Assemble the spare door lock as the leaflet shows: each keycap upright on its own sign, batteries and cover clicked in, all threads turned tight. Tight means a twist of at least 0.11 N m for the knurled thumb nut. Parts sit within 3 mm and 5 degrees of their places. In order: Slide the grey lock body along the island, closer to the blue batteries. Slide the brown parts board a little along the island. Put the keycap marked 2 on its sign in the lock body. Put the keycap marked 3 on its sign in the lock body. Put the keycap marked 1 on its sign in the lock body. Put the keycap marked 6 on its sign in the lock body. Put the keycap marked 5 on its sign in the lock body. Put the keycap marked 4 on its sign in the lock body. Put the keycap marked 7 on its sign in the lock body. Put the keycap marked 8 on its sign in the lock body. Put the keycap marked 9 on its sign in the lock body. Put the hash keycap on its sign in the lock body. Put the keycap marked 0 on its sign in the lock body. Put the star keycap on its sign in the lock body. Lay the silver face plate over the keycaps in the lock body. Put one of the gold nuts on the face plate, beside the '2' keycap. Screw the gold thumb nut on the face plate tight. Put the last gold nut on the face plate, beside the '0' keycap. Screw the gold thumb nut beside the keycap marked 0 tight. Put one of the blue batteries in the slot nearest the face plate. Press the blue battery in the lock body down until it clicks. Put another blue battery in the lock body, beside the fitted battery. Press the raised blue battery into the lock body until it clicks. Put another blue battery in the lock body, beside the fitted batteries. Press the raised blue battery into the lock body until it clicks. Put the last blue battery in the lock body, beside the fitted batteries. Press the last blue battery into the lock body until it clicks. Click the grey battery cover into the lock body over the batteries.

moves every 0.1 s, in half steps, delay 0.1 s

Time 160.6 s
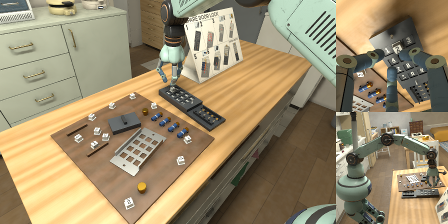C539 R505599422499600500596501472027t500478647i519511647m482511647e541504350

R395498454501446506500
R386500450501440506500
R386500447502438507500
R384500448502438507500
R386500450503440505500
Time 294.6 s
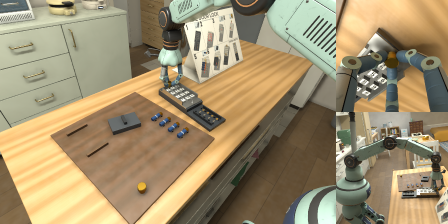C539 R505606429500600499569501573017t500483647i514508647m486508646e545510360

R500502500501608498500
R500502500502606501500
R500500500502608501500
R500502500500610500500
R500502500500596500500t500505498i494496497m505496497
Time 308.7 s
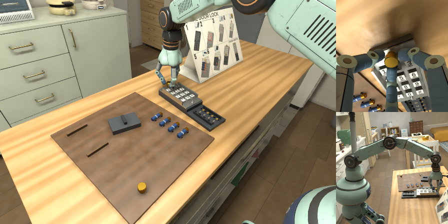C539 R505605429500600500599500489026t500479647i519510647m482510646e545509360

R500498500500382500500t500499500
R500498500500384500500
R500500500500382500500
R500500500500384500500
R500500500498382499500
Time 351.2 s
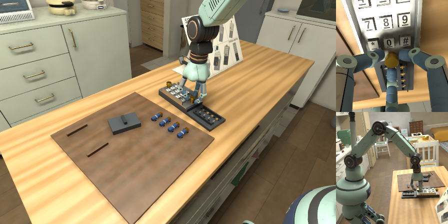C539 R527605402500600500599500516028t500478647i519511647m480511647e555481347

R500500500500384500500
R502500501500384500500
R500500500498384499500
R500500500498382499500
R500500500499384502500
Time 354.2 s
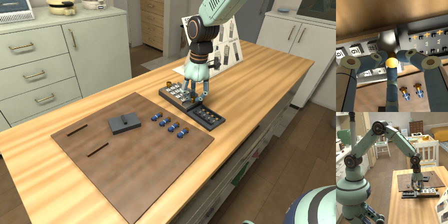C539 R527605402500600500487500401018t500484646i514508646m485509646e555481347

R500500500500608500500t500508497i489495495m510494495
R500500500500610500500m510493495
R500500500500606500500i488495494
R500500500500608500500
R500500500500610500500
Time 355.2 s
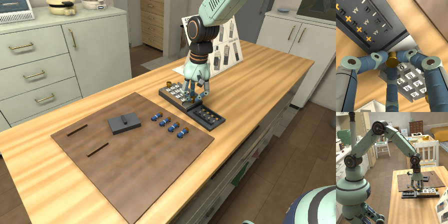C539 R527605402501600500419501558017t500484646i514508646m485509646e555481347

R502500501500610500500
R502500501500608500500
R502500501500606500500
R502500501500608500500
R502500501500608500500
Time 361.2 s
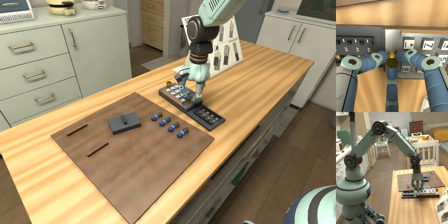C539 R527605402500600500489500599015t500485646i514507646m486508646e555481347

R502498501500544500500
R502498501500534500500
R503498500500538500500
R503498500500544500500i475488483m523483483
R503498500501548498500
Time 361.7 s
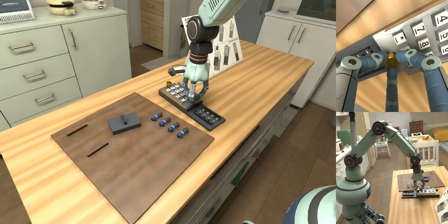C539 R527605402500600499534500594015t500485646i514507646m486508646e555481347

R503498500501550498500
R503498500502550501500
R503498500502550501500
R503498500500550500500
R503498500500548500500
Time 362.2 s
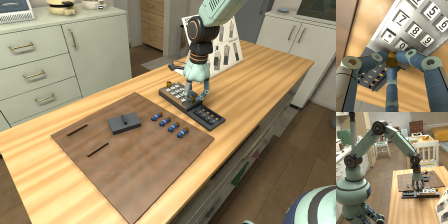C539 R527605402500600500573500568016t500485646i513508646m486508646e555481347

R503498500500548500500
R503498500500550500500m523482482
R501498498500550500500
R501498498500546500500
R501498498500536500500
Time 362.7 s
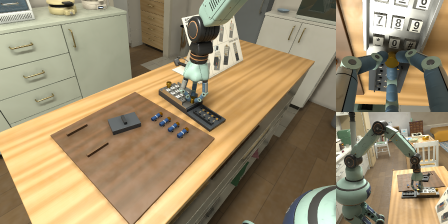C539 R527605402500600500596500527016t500485646i514508646m486508646e555481347

R501498498500524500500
R501498498500518500500
R500500500500492500500i474489483m521480483
R500500500500486500500
hold
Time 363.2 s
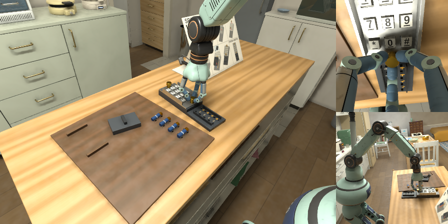C539 R527606402500600500599500511015t500485646i514507646m486509646e555481347

hold
hold
R500500500500512500500
R500500500500522500500
R500500500500526500500
R500500500500526500500
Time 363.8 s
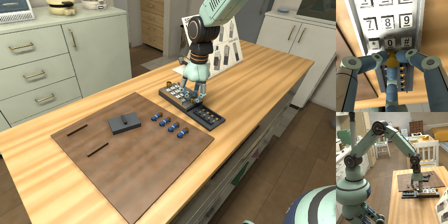C539 R527606402499600500600501505015t500485646i514507646m486508646e555481347

R500500500500516500500
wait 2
Rt500516492i479492488m517484488
Rt500506498i492497497m506494497
Rt500499500i501500500m499500500
R500500500t500497500i502502500m497501500
Rt500495499i504503499m496502499
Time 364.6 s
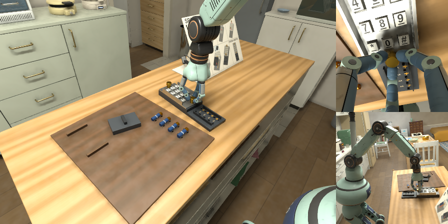C539 R527605402499600500600501493018t500484647i515507646m486509646e555481347

Rt500493500i505504500m494503500
Rt500494500m495502500
Rt500497500m497501501
hold
Ri500501500
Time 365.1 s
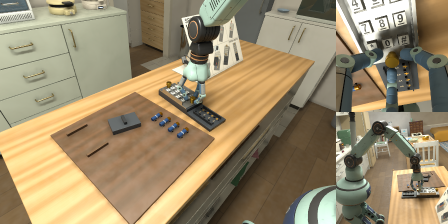C539 R527605402499600500600501493032t500476646i521512646m479512647e555481347

hold
R500496500
R500488500
R500472497
R499458492498498499500t500494500i506503500m495503500
R493468468498490499500t500483500i515509500m485509500
R487486437498482496500m486508500
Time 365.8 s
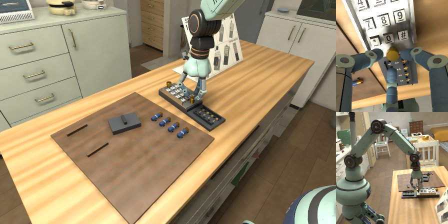C539 R527600401500600500600500494034t500475646i521513646m478512647e556478344

R480494405498474496500t500489500i510506500
R475498386495468496500
R474502377494466495500
R477508387493468496500
R480524411494476498500
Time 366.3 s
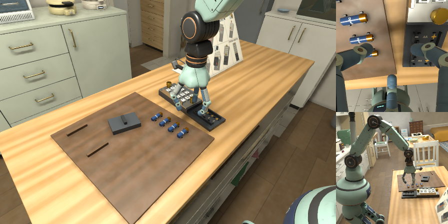C539 R522598375504600498598497519066t500459647i535521646m465520647e554469331

R489538444496484499500
R495538472
R498528493
R500516500
hold
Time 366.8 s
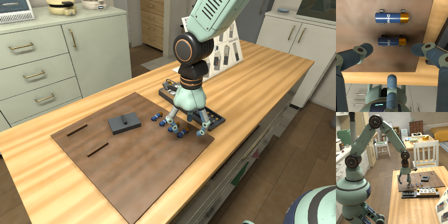C539 R519606361505600496595496532066t500459647i535521646m464521647e549471329

R500500500500500500500
hold
hold
R500504500
R500510500
R500520500
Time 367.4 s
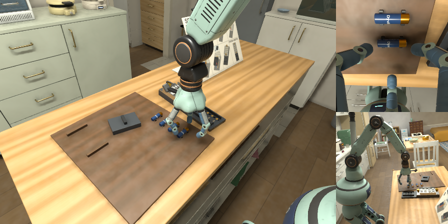C539 R519607361505600495595496532066t500459647i535521646m464521647e549471330

R502528501
R502526501
R500518500
R501510498
hold
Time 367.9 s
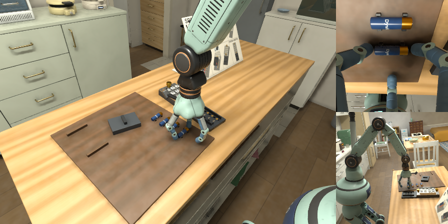C539 R519613361505600495595496532066t500459647i535521646m464521647e546475332

hold
Rt500506500i495497500m505497500
Rt500512500i490494500m510494500
hold
Rt500502500i497498500m503498499
Rt500503498i494496498m504498498
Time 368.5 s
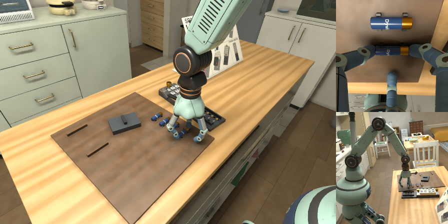C539 R519613361505600496595497532054t500465647i532519647m472516647e546475332

Rm502499498
Rt500508498i491494497m506497498
Ri491494498
hold
hold
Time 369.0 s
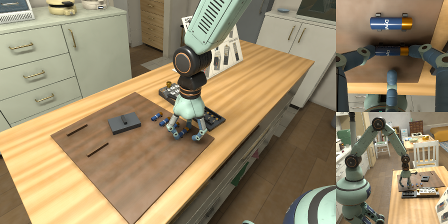C539 R519613361505600496595496532049t500465646i531519646m477513644e546475332

R501502498
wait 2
R500500500
R499494502
R499480502
R502462501i493492498
R505442507500502500500
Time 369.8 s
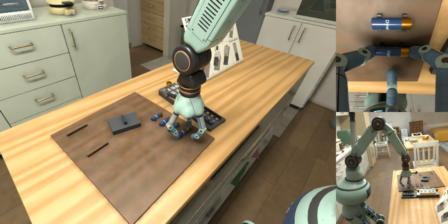C539 R519611362505600495595496532047t500466646i529520646m479512644e547474332

R512432517502504501500i494490498
R531450547503508503500
R552476575503510503500
R564494595505514504500
R564504598505514504500
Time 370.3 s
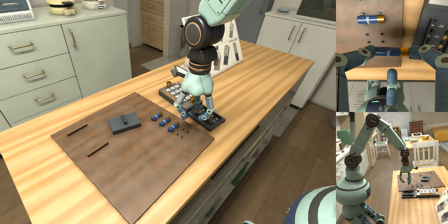C539 R526598371503600497596498527047t500465647i530520647m479512644e556467329

R553522577505510504500
R534540549503506503500
R516540524503504500500
R503528505
R500514500i494490498
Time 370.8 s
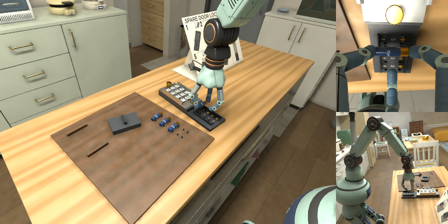C539 R538605389500600499598500518047t500465647i530519647m479512644e559473341

hold
R500502500
hold
hold
R499500502
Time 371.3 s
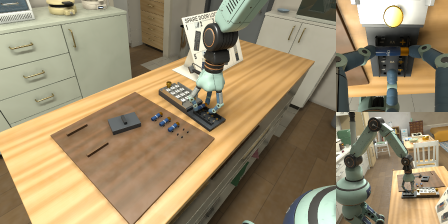C539 R538607389500600500598500518047t500465647i531519647m479512644e559474341

R499504502
R499510502
R499512502
R500510500
R500506500
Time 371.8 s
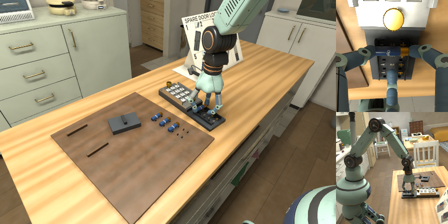C539 R537609390500600500598500518047t500465647i531519647m479512644e558476343

R500504500
Rt500505499i495493498
Rt500502500i498497500
Rt500499500i501501500m499501500
Rt500497500i503501500m497502500
Rt500495500i504502500m495503501
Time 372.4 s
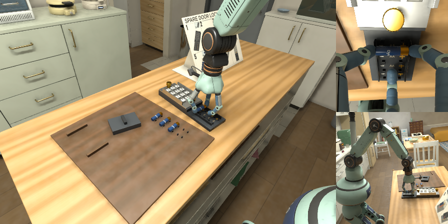C539 R537609390500600500598500518049t500464647i531520647m479513644e558476343

Rt500493500i506502500m489506502
Rt500496500i503501500m489506502
Rm491505501
Rt500501500
hold
